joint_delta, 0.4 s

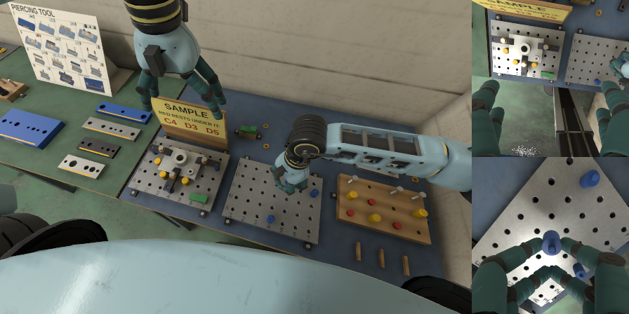R joints 71 41 -92 122 -109 87 46, 347 -101 110, -2 -2 -100, -80 -60 3, 16, tips 19 -14 130, 19 18 131, -19 5 127, -19 -6 128. L joints 115 48 -87 119 116 -101 164, 363 143 376, 0 0 -100, 0 -100 0, 112, tips 19 66 131, 19 -66 131, -19 -66 131, -19 66 131. Torso joints 812. Base. Camera 119 10 634, 48 7 -87, 15 -99 0

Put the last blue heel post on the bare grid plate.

R498267508310507512553485t500514494i500477490m500488493r500513493 L500501501500501500500500 B500500500
